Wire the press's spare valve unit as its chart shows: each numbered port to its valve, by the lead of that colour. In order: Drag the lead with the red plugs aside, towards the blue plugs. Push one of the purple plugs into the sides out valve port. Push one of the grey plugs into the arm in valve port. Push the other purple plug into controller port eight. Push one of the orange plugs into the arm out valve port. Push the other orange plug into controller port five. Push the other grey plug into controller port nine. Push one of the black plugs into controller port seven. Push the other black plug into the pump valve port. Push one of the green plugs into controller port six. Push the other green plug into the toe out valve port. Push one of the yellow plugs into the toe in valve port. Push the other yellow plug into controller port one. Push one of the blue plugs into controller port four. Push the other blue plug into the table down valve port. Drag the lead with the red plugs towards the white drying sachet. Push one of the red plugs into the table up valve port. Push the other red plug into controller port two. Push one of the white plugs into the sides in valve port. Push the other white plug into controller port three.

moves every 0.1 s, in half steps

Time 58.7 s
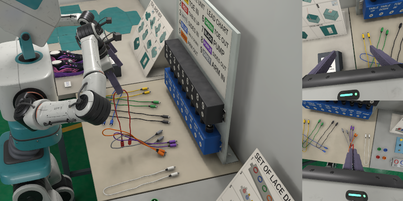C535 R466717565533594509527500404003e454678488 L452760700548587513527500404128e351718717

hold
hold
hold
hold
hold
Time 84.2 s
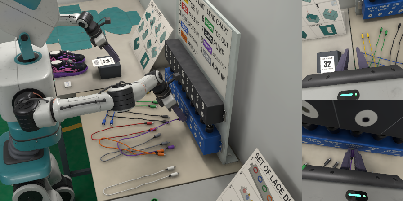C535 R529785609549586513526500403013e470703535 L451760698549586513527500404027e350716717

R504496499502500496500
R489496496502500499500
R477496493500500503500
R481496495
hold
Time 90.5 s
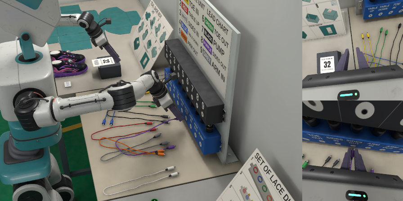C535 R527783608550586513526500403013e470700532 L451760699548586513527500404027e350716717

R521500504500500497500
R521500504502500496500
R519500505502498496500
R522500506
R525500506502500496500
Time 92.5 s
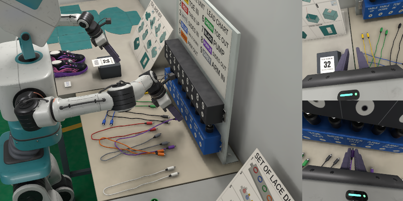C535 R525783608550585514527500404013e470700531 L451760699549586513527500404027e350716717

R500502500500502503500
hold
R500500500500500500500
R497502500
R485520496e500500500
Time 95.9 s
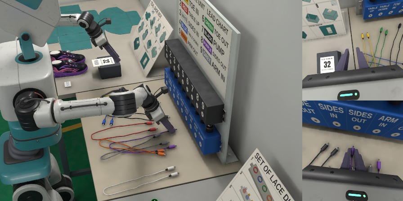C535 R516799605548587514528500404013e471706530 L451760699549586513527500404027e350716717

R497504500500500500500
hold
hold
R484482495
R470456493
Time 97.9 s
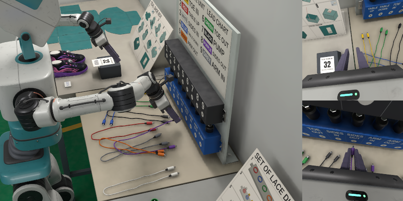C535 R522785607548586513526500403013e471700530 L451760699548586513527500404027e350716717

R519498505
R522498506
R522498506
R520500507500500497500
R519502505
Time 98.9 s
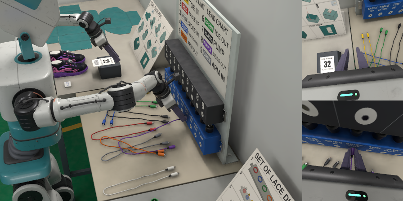C535 R529785609549586513526500403013e470703534 L451760699549586513527500404027e350716717

hold
R508498501500500497500
R498498497500500500500
R496498498
hold
R496498498
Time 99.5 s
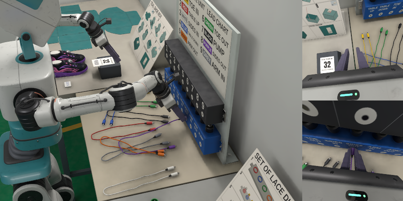C535 R529785609549586513526500403013e471702533 L452760699548586513527500404027e350716717

hold
R496498498500500503513
hold
hold
hold
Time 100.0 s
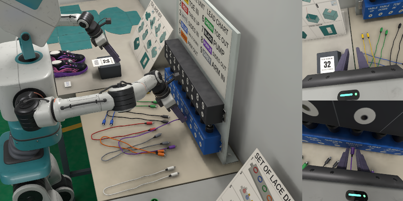C535 R528785609548587513526500403026e471702533 L451760699549586513527500404027e350716717

hold
hold
R478484494e497476490
R453466488
R430460480
R415466471
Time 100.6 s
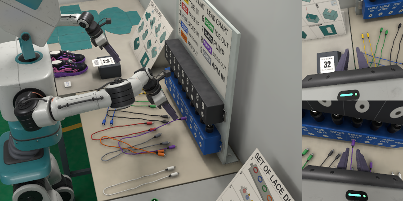C535 R516778605548587513526500403026e470695528 L451760699549586513527500404027e350716717

R420488445500504500500
R434512420500508500500
R454534409498508501500
R472548413498508501500
R484556442
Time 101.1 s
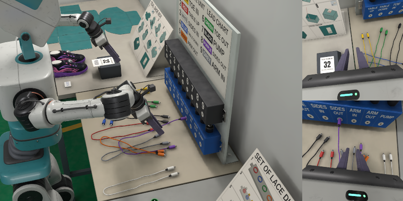C535 R503785584550586510520500402026e468693510 L451760699549586513527499404027e350716717

R492552476
R498532494498502501500
hold
hold
hold
R511518502
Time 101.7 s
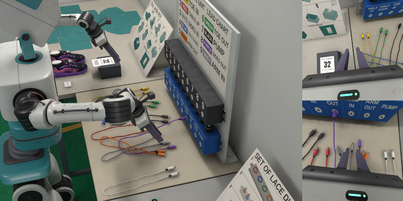C535 R503790582549587510519500402026e469697509 L451760699548586513527500404027e350716717

R521536504
R524542505e506520515
R520534503
R511520502
R504508502502500499474
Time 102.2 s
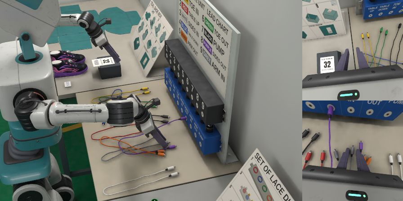C535 R507799583549587509519500402026e470702513 L451760699548586513527500404027e350716717

hold
hold
hold
R501504502
hold
hold
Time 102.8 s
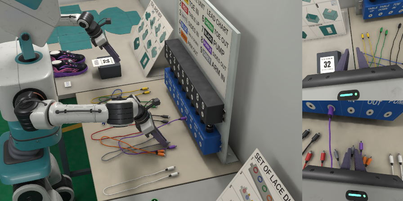C535 R508799583550586510519500402012e470702513 L451760699549586513527500404027e350716717

hold
R511488514
R521472531
R525464543
R521462544
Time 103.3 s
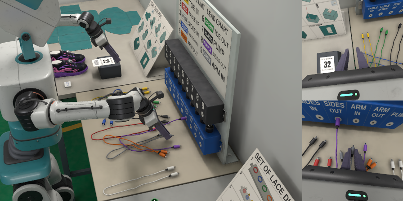C535 R512793591549587510519500402012e470700517 L451760699548586513527500404027e350716717

R512448519500494500500
R508436491500490500500
R532458486500490500500
R559490498500492500500
R560510510
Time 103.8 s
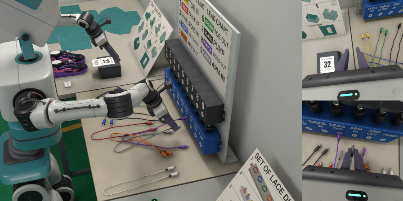C535 R521784591548587513526500404012e469696515 L452760699548586513527500404027e350716717

R547512512
R525506506
hold
hold
R508500501
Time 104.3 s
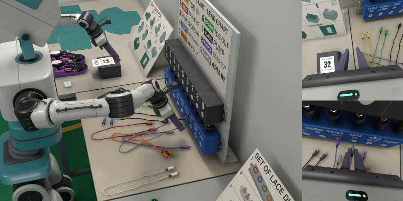C535 R526785592549586513526500404012e470698518 L451760699548586513527500404027e350716717

R515498504500500497500
R519500505
R521500504500500497500
R519500505500500497500
R519500505502500496500
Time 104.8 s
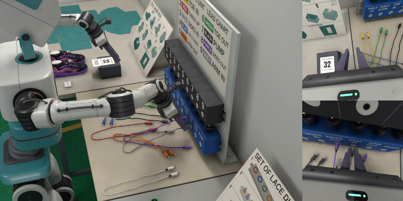C535 R530785594550586514526500404012e470699520 L451760699549586513527500404027e350716717

R525496506502500493500
R526496505
R526496505
hold
R518496504
hold
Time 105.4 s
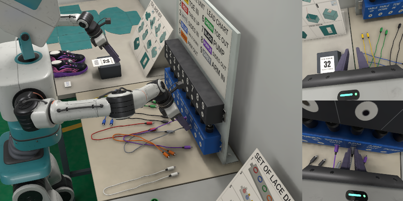C535 R532785594550586514526500404013e471700521 L451760699549586513527500404027e350716717

hold
R517496502
R507496500500500497500
R499498498500500500500e499492498
R496498498e499492498
Re499494498
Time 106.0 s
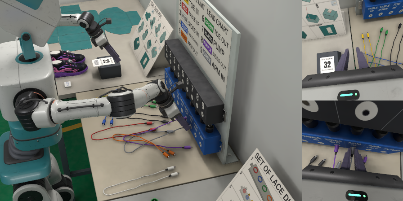C535 R532785594550586514526500404013e471699521 L452760699548586513527500404027e350716717

hold
hold
R496498498498500501513
hold
hold
hold
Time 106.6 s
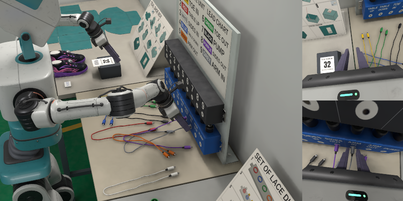C535 R532785594550586513527500404026e470699521 L452760699548586513527500404027e350716717

hold
hold
R493506478499508506500
R488512454498518511500
R486516442498522514500
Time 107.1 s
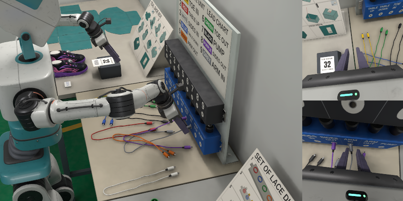C535 R530786591547588511521501402027e470699519 L451760699548586513527499404027e350716717

R486522428495524516500
R491526422494524515500
R491526439495518514500
R493508475498510507500
R495500494
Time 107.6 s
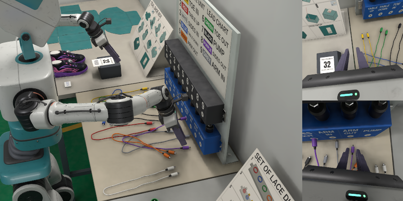C535 R527790576538592502505501400026e470700513 L452760699548586513527500404027e350716717

R497500500498502501500
hold
R501500502
R500502500500498500500
R500520497500494500500
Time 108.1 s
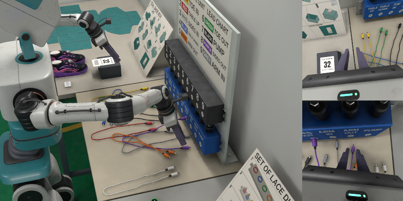C535 R527790576538593502505500400026e470700513 L451760699549586513527500404027e350716717

R504538495500490500500
R509542496
R512536499
R507524502500498500500
R504510502500498500474
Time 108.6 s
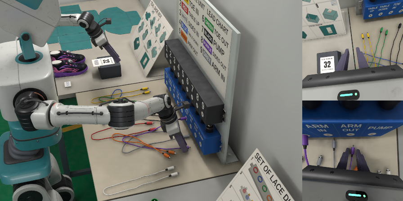C535 R529799576537593503510500400025e471705514 L451760699549586513527500404027e350716717

hold
hold
hold
hold
hold
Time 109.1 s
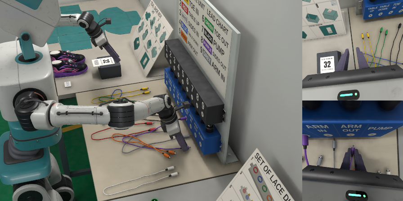C535 R529799576537593504510500400013e471705514 L451760699549586513527500404027e350716717

hold
hold
R481484495
R459462489
R452440486
R453430488500498500500e483450465
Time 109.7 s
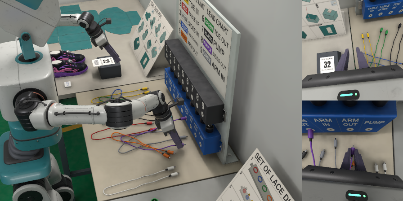C535 R522792574538592504510500400013e469700508 L451760699549586513527500404027e350716717

R467414493498494501500
R482398499498492501500
R495388504500490503500
R502384506500488503500
R506384508500486500500
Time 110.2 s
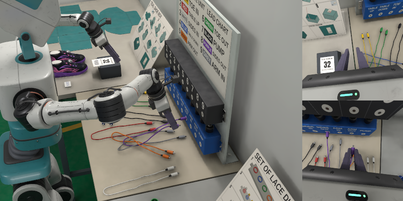C535 R518764574537593507518500402013e464687501 L451760699548586513527500404027e350716717

R512392509500488500500e484460502
R528420511500490500500
R546452515500492500500
R552486516
R547508512
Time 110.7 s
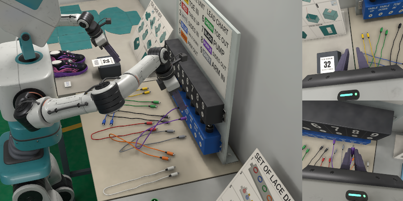C535 R526746577535593510527500404013e463682506 L451760699548586513527500404027e350716717

R528508507
hold
hold
hold
hold
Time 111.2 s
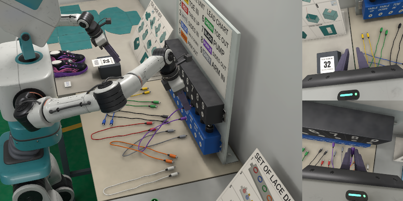C535 R530747578536593510526500404013e464683508 L451760699549586513527500404027e350716717

hold
R510500503500500497500
R518498507502500493500
R520498507501500494500
R521500504
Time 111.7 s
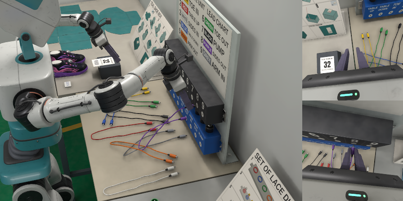C535 R533746579539591511526500404013e465683509 L451760699548586513527500404027e350716717

R522500506500500497500
R522500506501500494500
R525498506502500493500
R528498507
R528498507502500493500
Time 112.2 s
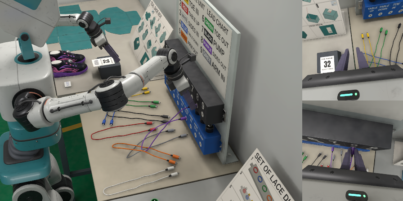C535 R536747580540591511526500404013e466685512 L451760699549586513527500404027e350716717

R522498506
hold
hold
hold
R508498501502500496500
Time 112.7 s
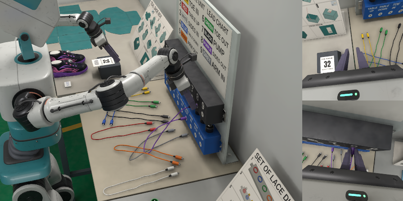C535 R536747580539591510526499404013e466685513 L451760699549586513527500404027e350716717

R499498498502500499500
R496500498
hold
hold
hold
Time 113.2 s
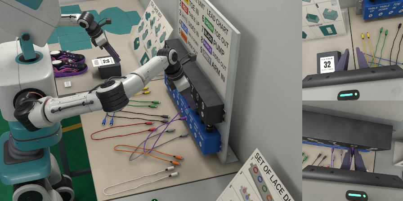C535 R536747580540591511527500404013e465685511 L452760699548586513527500404027e350716717

R497498500498500501513
hold
hold
hold
hold
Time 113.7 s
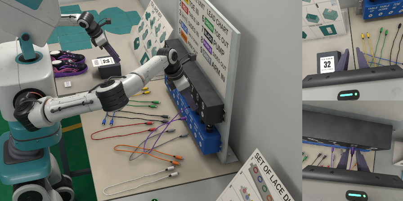C535 R536746580539591510526500404026e465684511 L451760699549586513527500404027e350716717

hold
hold
hold
R475482494
R446462488
R420456488502500499500e472464453
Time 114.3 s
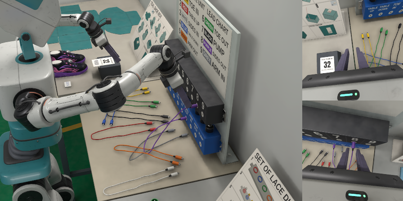C535 R528741578540591511527500404026e463682507 L452760699548586513527500404027e350716717

R414468503502498496500e473466461
R458498547502496493500e496484511
R511534587503496488500
R529578581504494485500
R522606549507492482500
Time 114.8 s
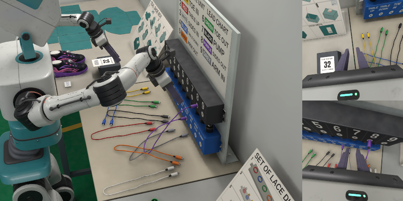C535 R523750593549586515530499405026e464680511 L452760699548587513527499404027e350716717

R512622519507494482500
R505626506507494482500
R504624505506494485500
R501616502506494488500
R500596500504496492500e513554510
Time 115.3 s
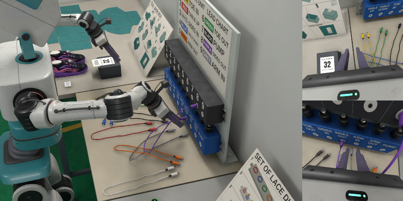C535 R524780594559578522535500406026e469696513 L452760699548586513527500404027e350716717

R499572498502498496500e508540511
R500538500
hold
hold
hold
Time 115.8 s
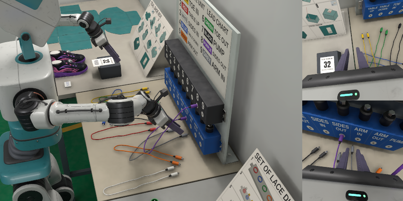C535 R524789594560577523536500407026e470702514 L451760699549586513527500404027e350716717

R510518503
R520538507500498497500
R523542507500496497500
R519534505
R511520504
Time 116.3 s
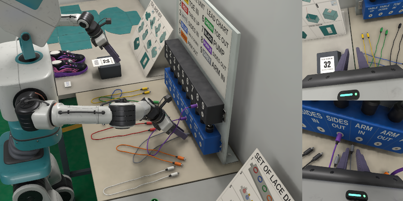C535 R529797596560576524537500407026e471707517 L452760699548586513527500404027e350716717

R504508502502500499474
hold
R500502500500500500500
hold
hold
hold
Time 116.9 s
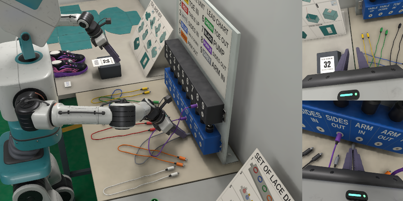C535 R529798596561575524537500407005e471708517 L451760699549586513527500404027e350716717

hold
hold
R500502500500500500516
hold
hold
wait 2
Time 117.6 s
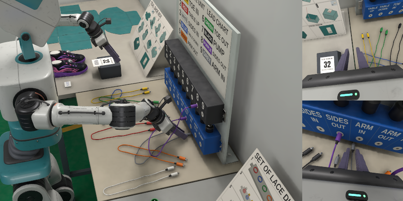C535 R529798596561575524537500407021e471708517 L451760699549586513527500404027e350716717

R503502500
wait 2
R503470500500500500503
R503438500500500500505
R500430500
R497442500
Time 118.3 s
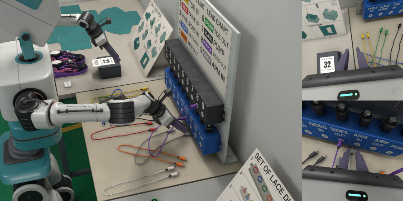C535 R529788596561575525537500407022e470702515 L451760699549586513527500404027e350716717

R500466500
hold
hold
hold
hold
R504522502500512503500
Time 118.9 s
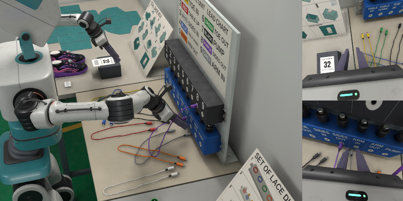C535 R529784596561575524537500407026e470700514 L451760699548586513527500404027e350716717

R505544504500524503500
R506552505498524501500e508530550
R511548504500518500500e504526542
R515542504500510500500e502528526
R517536502e502526519
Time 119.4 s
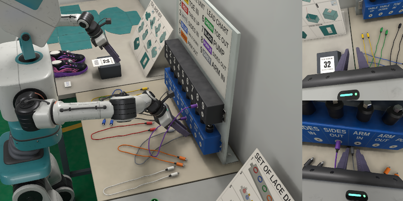C535 R531795597563576513521500402026e471707525 L451760699548586513527500404027e350716717

R510518503
R503504500
hold
hold
R500502500500500500474
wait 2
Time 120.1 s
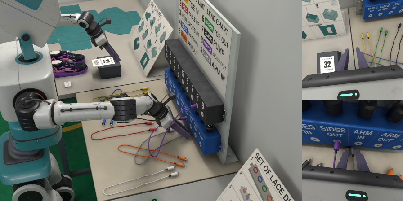C535 R533798597563576513520500402026e472709526 L451760699549586513527500404027e350716717

hold
hold
hold
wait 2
R478484494
R455466487
